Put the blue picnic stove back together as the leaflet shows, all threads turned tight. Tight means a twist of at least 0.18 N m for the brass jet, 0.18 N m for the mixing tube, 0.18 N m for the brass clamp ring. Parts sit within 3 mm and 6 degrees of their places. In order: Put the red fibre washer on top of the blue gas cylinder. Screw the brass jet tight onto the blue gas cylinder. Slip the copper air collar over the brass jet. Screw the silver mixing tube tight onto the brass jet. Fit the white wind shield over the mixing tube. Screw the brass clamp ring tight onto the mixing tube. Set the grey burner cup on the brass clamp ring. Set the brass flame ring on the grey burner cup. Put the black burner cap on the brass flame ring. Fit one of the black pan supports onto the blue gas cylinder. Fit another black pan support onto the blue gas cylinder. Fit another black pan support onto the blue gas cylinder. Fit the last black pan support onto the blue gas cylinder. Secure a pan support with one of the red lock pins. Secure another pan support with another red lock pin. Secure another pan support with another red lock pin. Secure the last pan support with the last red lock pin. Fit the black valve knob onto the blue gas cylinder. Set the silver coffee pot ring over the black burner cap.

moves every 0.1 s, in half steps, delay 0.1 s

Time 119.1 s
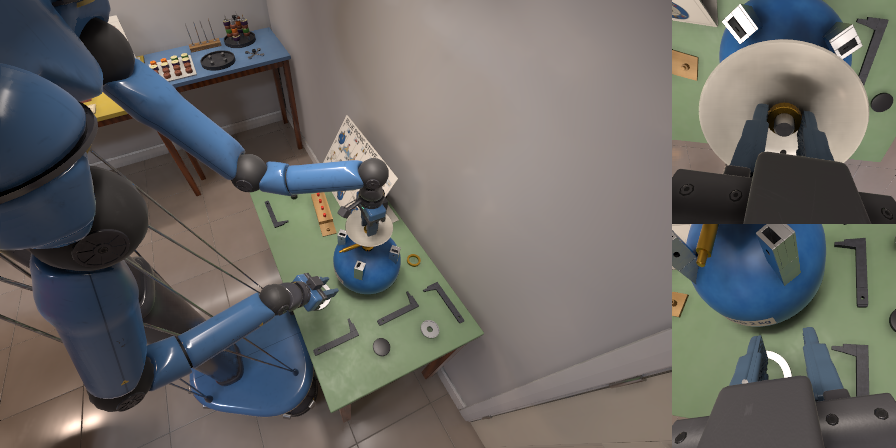C554 R482717351554570546560505420036e394646276 L512693387500600500535500406029e433639395

hold
L499498502500508500500
L499498502500548500500
L499498502500590500500
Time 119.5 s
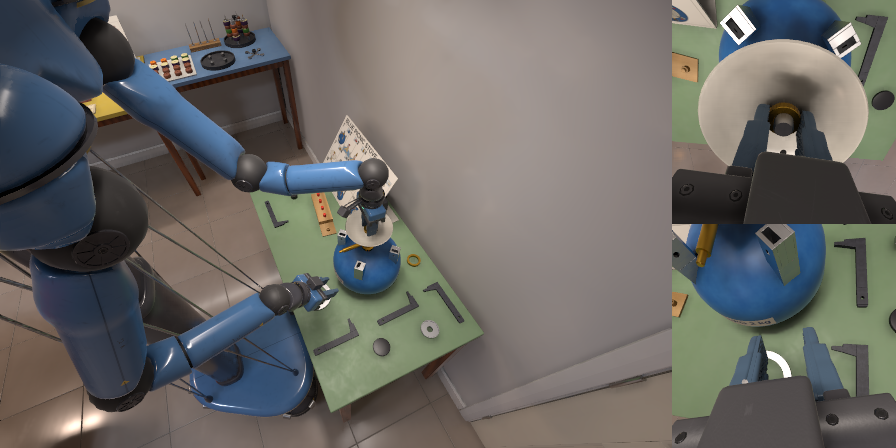C554 R482717351554570546560505420036e394646276 L512693387500600500528500404029e433639395

L499498502500608500500
L499498502500610500500
L499498502500612500500
L499498502500612500500
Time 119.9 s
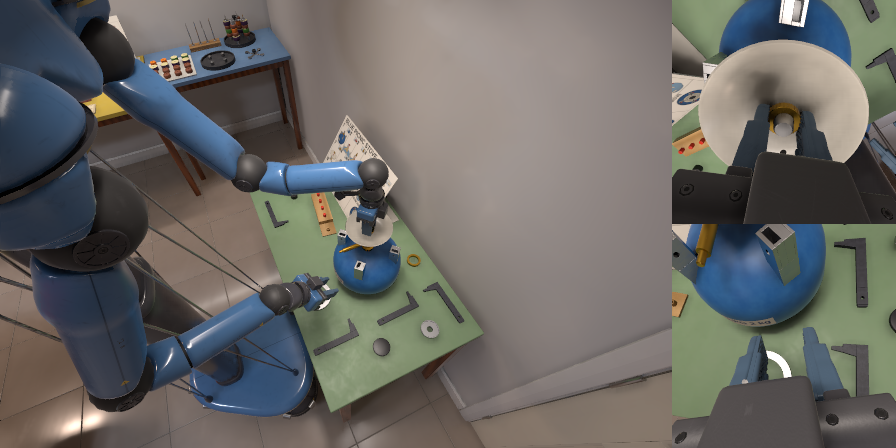C554 R482717351554570546560505420036e394646276 L512693387500600500450500414029e433639395

L499498502500612500500
L499498502500612500500
L499498502500610500500
L499498502500610500500
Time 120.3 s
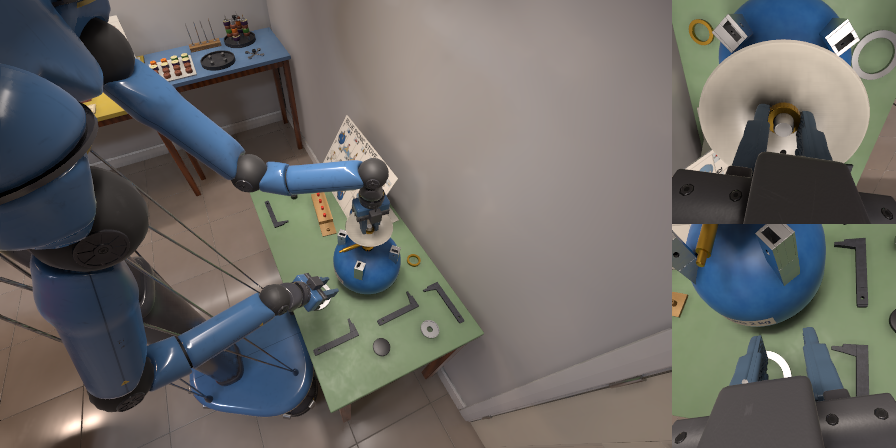C554 R482717351554570546560505420036e394646276 L513693387500600500402500482029e433639395

L499498502500612500500
L500498500500608500500
L498498499500570500500
L498498499500526500500
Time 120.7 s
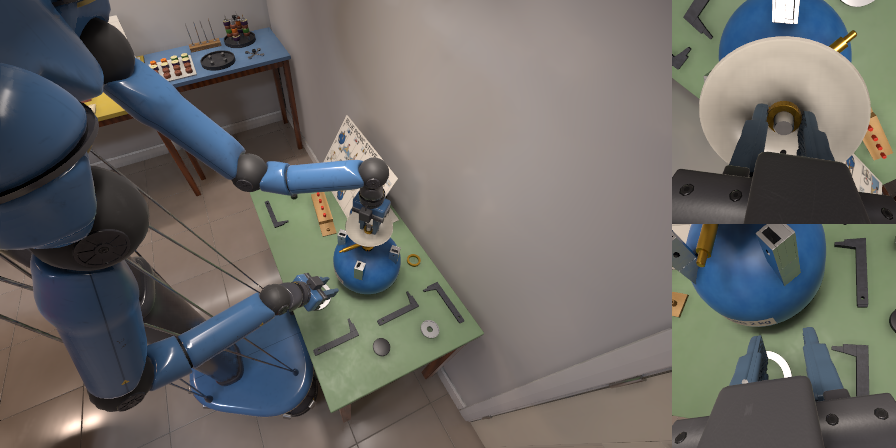C554 R482717352554570546560505420036e394646276 L513693387500600500416500555032e433639395

hold
hold
R513504491498500501500 L498498499500518500500
R531512480493502504500 L498498499500530500510
